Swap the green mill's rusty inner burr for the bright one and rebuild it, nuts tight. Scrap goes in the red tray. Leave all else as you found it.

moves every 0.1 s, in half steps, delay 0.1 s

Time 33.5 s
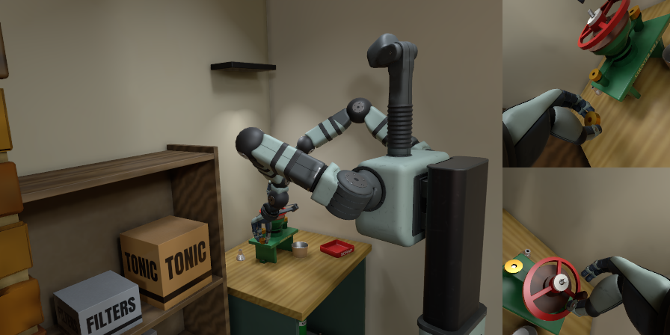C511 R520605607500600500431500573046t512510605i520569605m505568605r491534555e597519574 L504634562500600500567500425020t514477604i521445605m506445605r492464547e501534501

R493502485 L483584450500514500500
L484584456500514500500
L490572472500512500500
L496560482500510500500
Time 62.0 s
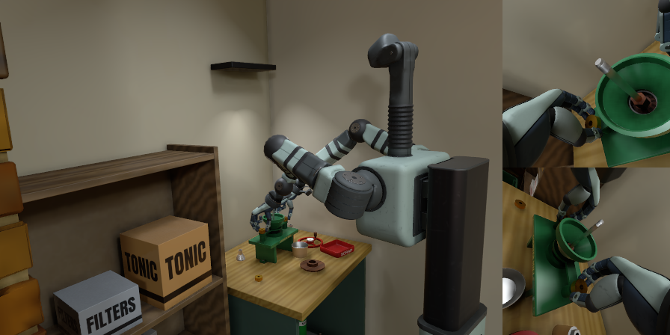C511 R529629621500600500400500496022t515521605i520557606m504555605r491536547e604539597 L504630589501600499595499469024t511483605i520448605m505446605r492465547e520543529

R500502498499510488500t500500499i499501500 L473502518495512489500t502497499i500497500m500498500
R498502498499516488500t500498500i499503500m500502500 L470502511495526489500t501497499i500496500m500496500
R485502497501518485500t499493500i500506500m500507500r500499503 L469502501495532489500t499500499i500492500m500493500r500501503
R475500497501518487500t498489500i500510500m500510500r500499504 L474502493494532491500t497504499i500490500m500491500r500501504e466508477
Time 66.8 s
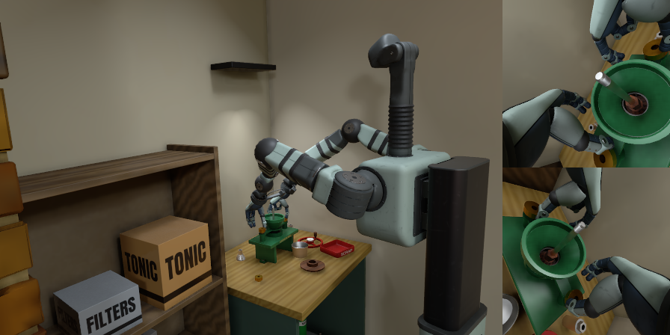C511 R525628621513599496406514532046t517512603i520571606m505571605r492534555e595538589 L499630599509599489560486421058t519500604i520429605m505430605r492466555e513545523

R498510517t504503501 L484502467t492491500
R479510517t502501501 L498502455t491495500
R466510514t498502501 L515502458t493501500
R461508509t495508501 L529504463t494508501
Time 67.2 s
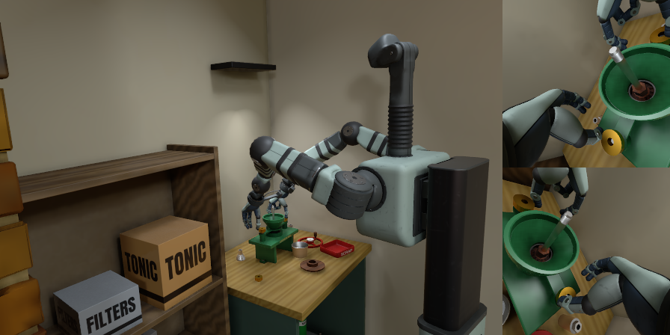C511 R523629625514599494406515532055t527503604i520571606m505571605r492534555e595540591 L497630593508599489560486421039t512481603i520429605m505430605r492466555e509543519

R463506498t493515501 L536502478t499511501
R467502491t492523501 L534500497t503508501
R479500486t491528501 L521502514500500500500t504505500
R492500481t492532500 L505502523t504501500
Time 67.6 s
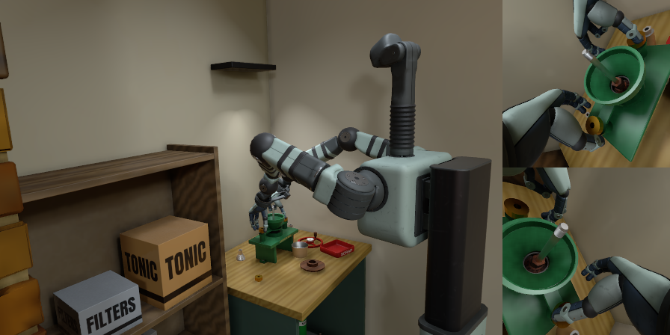C511 R519629624514599494406515532066t523492603i520571606m505571605r492534555e590546589 L504630590508599489560486421050t509492604i520429605m505430605r492466555e509541517

R512502479t491533498 L492502530
R527504482t491533497 L483500532
R539502491t491517496 L473498526t500496500
R541496499t494499500e526482515 L469496517t496494500
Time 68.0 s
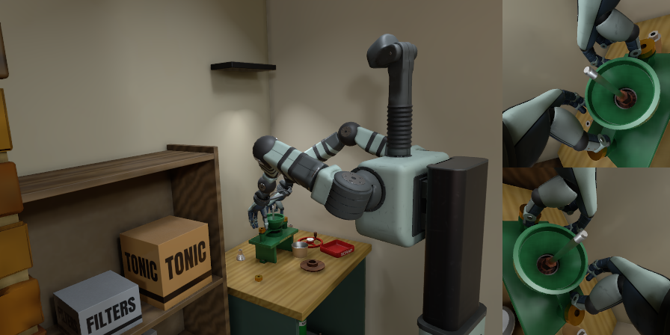C511 R521630620513599495406514532032t515526602i520571606m505571605r492534555e592541589 L502631597509599489560486421053t516495604i520429605m505430605r492466555e512543522

R531498512t494488503e520498518 L471498500t495496500
R522500524t492478505 L479498488t497499500
R511500532t490472505 L492498475t499501500
R499500535t487468504 L507498466t500501500
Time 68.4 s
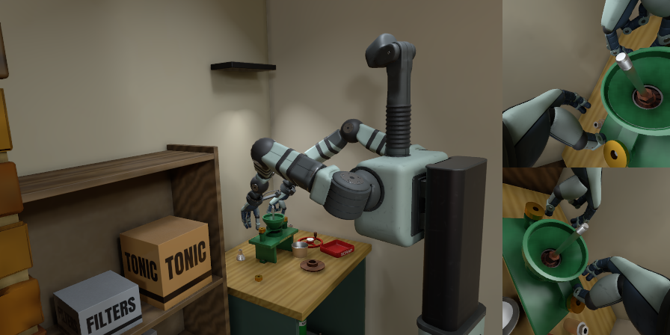C511 R523629621512599495406513531026t520532600i520571606m505571605r492534555e596538591 L495631596508599489560486421049t512491604i520429605m505430605r492466555e512544522

R487502534t482466502 L521498467e480494476
R480502529t480467499 L532498470
R481502518t478472497 L537498484t502502500
R487500507t476478495 L536498496t503501500
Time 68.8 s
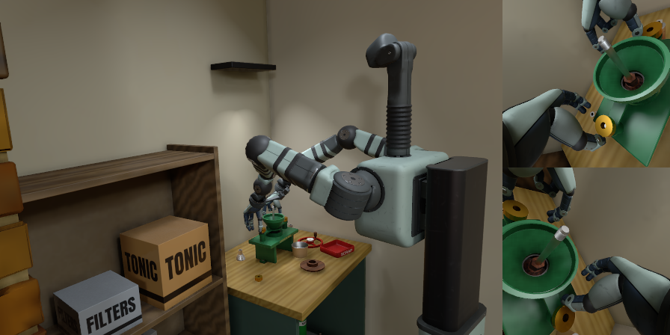C511 R517630624513599495406514532050t523508605i520571606m505571605r492534555e592544590 L499631589508599489560486421050t511492604i520429605m505430605r492466555e508542517

R499496496t476484495 L529500510
R513494487t475489494 L519498514
R531494483t477491494 L513496495t500499500
R546494484t480491494 L511494473
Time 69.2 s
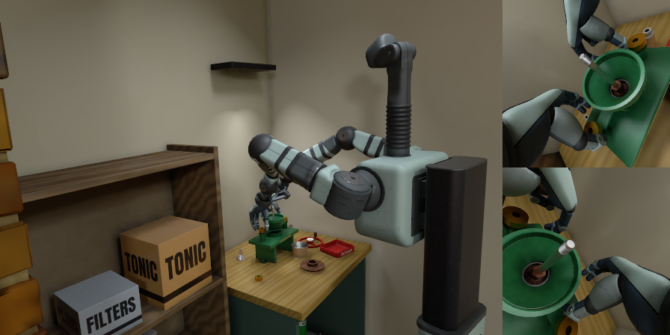C511 R516630621512599495406513533053t512505605i520571606m505571605r492534555e590544588 L504631591508599489560486421051t513493604i520429605m505430605r492466555e510541518

R556496494t483487494 L509494476
R559500506t485483494 L510496490
R552500523t486482495
R529498530t489495495
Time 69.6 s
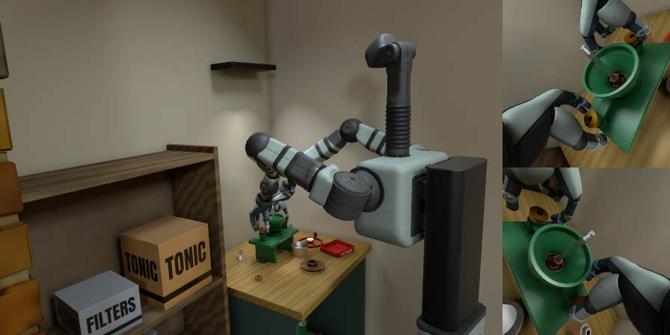C511 R525629619513599496407514533057t500501602i520571606m505571605r492534555e595538590 L505630587508599489560486421050t513492604i520429605m505430605r492466555e508539516

R509502514t510506503
Rt514509505
Rt513508505
Rt507505502
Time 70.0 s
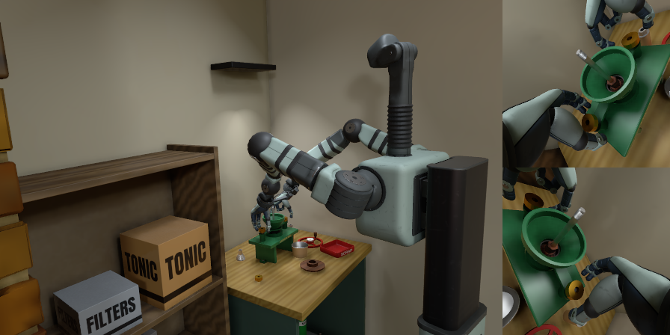C511 R527630623513599495406514532053t506505603i520571606m505571605r492534555e597538591 L505630588508599488560486421050t513492604i520429605m505430605r492466555e508539516

Rt505502501
Rt503501500
hold
L502498500
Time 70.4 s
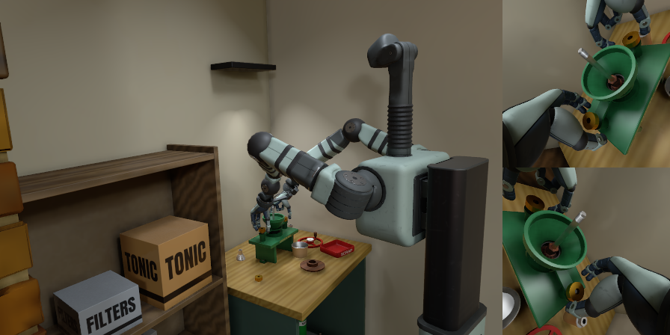C511 R527630622513599495406514532050t512508605i520571606m505571605r492534555e597538591 L505630588508599489560486421050t513492604i520429605m505430605r492466555e508539516

hold
hold
hold
hold
R492498510
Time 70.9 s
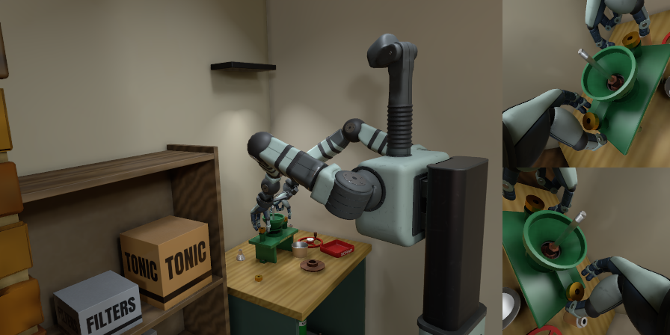C511 R527630622513599495406514532050t513508605i520571606m505571605r492534555e597538591 L505630588508599489560486421050t513492604i520429605m505430605r492466555e508539516

R480498519
R469500517
R462498512500502500500t500505500 L500500500
R462498506500512502500t502509501 L500500498500508500500
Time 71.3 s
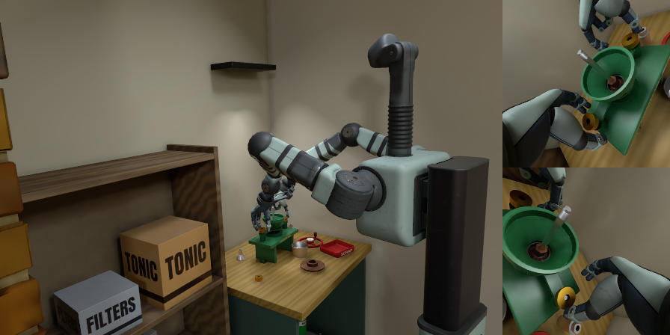C511 R523630626513599495406514532057t510501604i520571606m505571605r492534555e594542591 L506630588508599489560486421050t513492604i520429605m505430605r492466555e508539516

R467498497500524502500t505510501 L499500496500514500500
R483498487502530500500 L499498496502516500500
R502496481502530500500t503503500 L501498496502516500500
R520496481503530503500t500499500 L503496497505516503500
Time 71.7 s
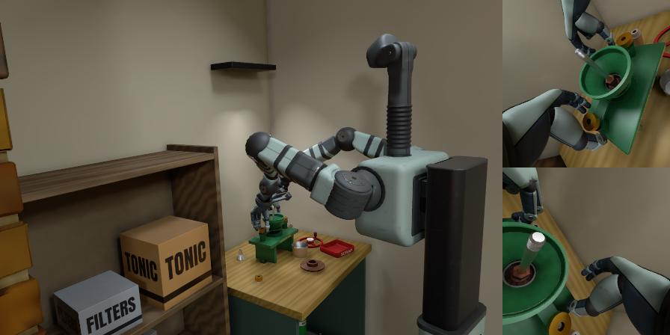C511 R517630626512599493413514548047t513511605i520571606m505571605r492534555e590545588 L505630588507599488552486415050t513492604i520429605m505430605r492466555e507539515

R533496481506530509500t499497500 L506494499507516505500
R541496481508528510500 L506494499510516506500
R546498484508528508500t498491500 L503494497511516506500
R549496489508530508500t495490500 L503494495511516504500
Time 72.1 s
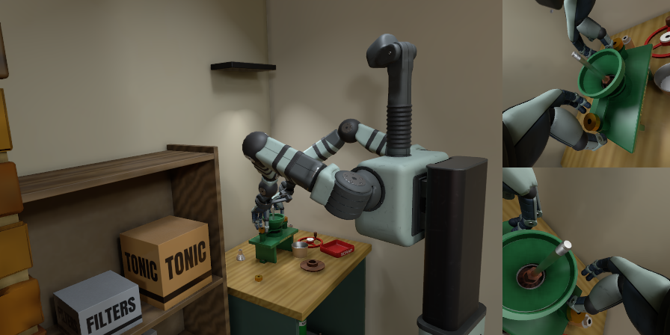C511 R522629622504600496425506566044t516514605i520571606m505571605r492534555e592537587 L505630588502600494541493409050t513492604i520429605m505430605r492466555e505538512

R543494491508526507500t495493499 L505496497511516504500
R525494492505516505500t498499500 L504498499507510503500
Rt500501500
Rt501502500
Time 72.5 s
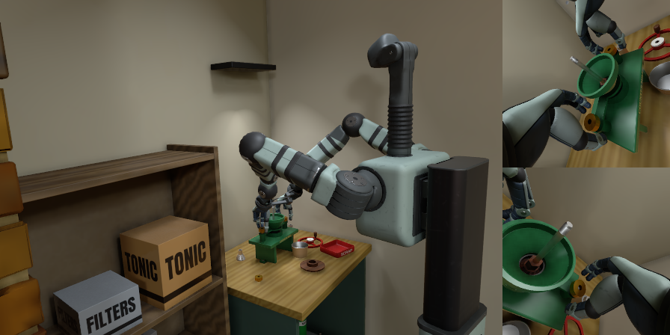C511 R529628620499600500437499578052t512506604i520571606m505571605r492534555e595532586 L506629587499600500533500405050t513492604i520429605m505430605r492466555e502538508

R502500500
L502498500
hold
hold
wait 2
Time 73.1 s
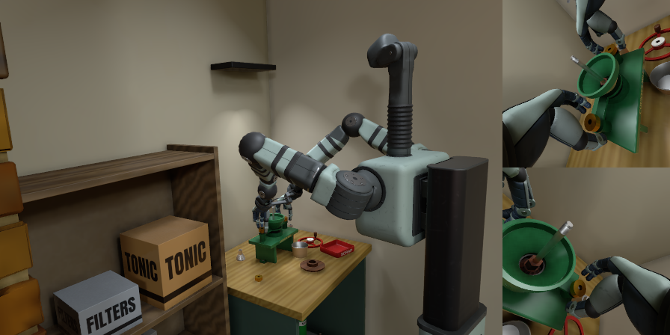C511 R529628620499600500437500577050t512508604i520571606m505571605r492534555e595532586 L505629588500600500533500406050t513492604i520429605m505430605r492466555e502539508

R502504498t500504500i500498500m500496500 L502500498t500496500i500503500m500503500
R503506497t500505500i500496500m500495500 L502502498t500495500i500505500m500505500
R503504497t500505500i500496500m500495500 Lt500495500
Rt500505500i500496500m500495500 Lt500495500i500505500m500505500
Rt500504500i500495500m500495500 Li500505500m500505500
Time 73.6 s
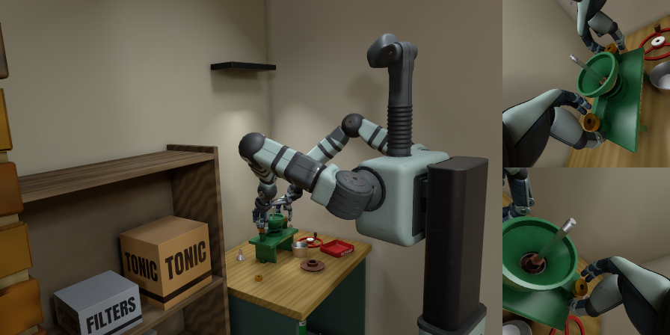C511 R529629620499600500437500577043t513512604i520568606m505566606r492534555e595533586 L505629587500600500533500406042t513488604i520433605m505433605r492466555e502539508

Rt500504500i500494500m500495500 Lt499496500i500505500m500505500
Rt500504500i500494500m500494500 Lt499496500i500506500m500505500
Rt500504500i500494500m500494500 Lt500496500i500506500m500505500
Rt500504500i500493500m500494500 Lt500496500i500506500m500505500
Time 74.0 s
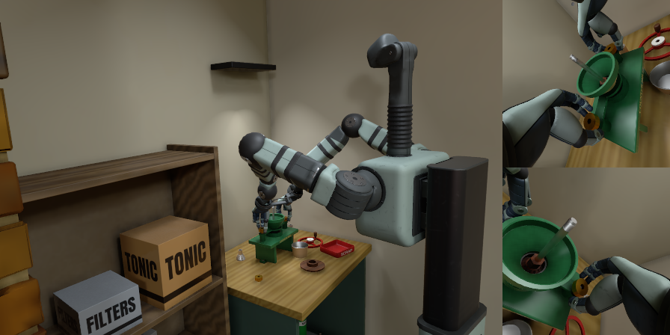C511 R529629620499600500437500577032t513516604i520561606m505560606r492534555e595533586 L505629587500600500533500406032t513484604i520439606m505439605r492466555e502539508

Rt500504500i500493500m500499500 Lt500496500i500506500m500505500
Rt500504500i500498499 Lt500496500i500506500m500505500
Rt500504500 Lt500501500i500506500m501500500
Rt500505500 Lt500494499i500504499m500503499
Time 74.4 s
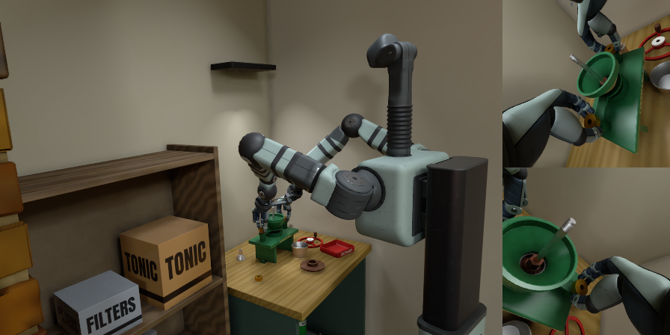C511 R529629620499600500437500577024t513520605i521556606m505558606r492534555e595533586 L505629588500600500533500406023t513480605i520446606m505444605r492466555e502539508

R502498498500498500500t500501500i499498500m500498499 L503498497500498500500t502480494i499509496m500509496r500500498
R502498500500486500500t501512497i498492498m500492497r500500499 L502498498500484500500t503475492i498511496m499512495
R502498500500468500500t502523491i498485496m499486494r500500497 L502498498502468500500i498510496r500500497
R502498500500448500500t502524491 L502498500500450502500i498511496m500513495e522508536
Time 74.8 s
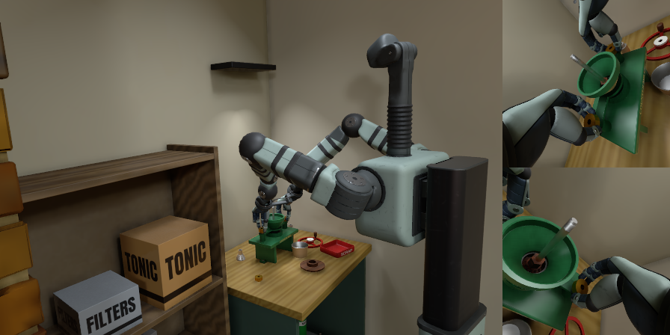C511 R529629620500600500433500575022t513522605i520557605m505557605r492534555e595533587 L505629588500600500537500407019t513478604i520448605m505444605r492466554e503539509

R502498500500434500500m500488496 L502498500500434502500t501478493i498512496r500500498
R502498500500428500500r500500498 L502498500500428502500r500500498
R502498498500426502500r500500498 L502496500502428502500t501476491m499514494r500500498
R502498498500432502500r500500498 L502496498502432500500t502473489i497514495m499516493r500500498
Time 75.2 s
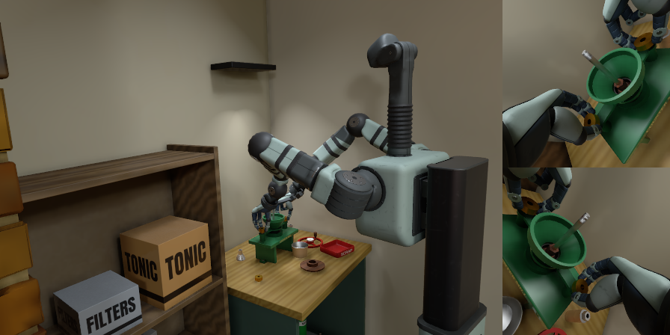C511 R529629620500600500407500538019t513523604i521555605m505556605r492534552e602533592 L505630588500600500574500433019t513477604i521448605m506444605r492466552e510540518

R502498498500442500500 L502498498500442500500t503470487i497515494m499517492r500500498
R502498498500464500500r500500498 L501498496500464500500t503469487i497516494m499518492r500500498
Lr500499498
hold
